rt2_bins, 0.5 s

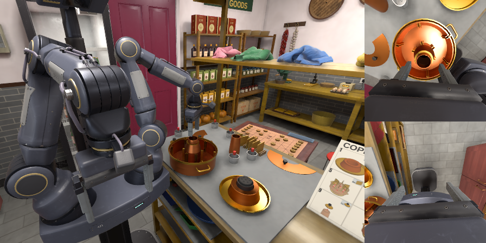R 374 -40 1173, 0 0 -100, 0 -100 0, 110. L 59 428 1061, 0 0 -100, 44 -90 0, 73. Base. Camera 664 -105 1458, -73 56 -40, 61 79 -1

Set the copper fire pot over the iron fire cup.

0 128 128 128 128 128 128 0 126 128 112 128 128 128 87 128 128 128
